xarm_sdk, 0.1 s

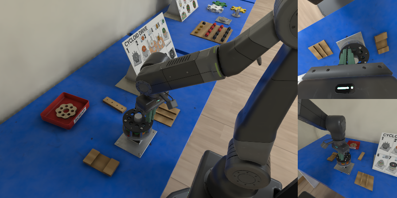R 399 -40 148, 0 -1 -100, 34 94 -1, 3. Base. Camera 220 444 736, 27 -67 -69, -89 -45 9
arm.set_servo_cartesian([399.1, -39.7, 147.6, -179.7, 0.1, 160.2])
arm.set_gripper_position(23)
base.move(0.0, 0.0, 0.0)

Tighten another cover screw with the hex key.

arm.set_servo_cartesian([399.5, -39.8, 149.0, -180.0, -1.0, 160.2])
arm.set_gripper_position(3)
base.move(0.0, 0.1, 0.0)
